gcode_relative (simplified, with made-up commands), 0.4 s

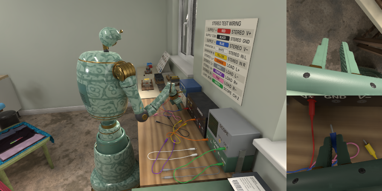R 460 -347 68, 38 -13 -91, -34 -94 0, 10. L 445 502 160, 40 1 -92, 1 -100 -1, 23. Base. Camera -428 -1106 707, 53 74 -41, 79 -60 -7

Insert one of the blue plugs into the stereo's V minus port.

T1 G91 G1 X8.3 Y-31.7 Z-18.0 A0.4 B0.3 C-11.6 S0.0
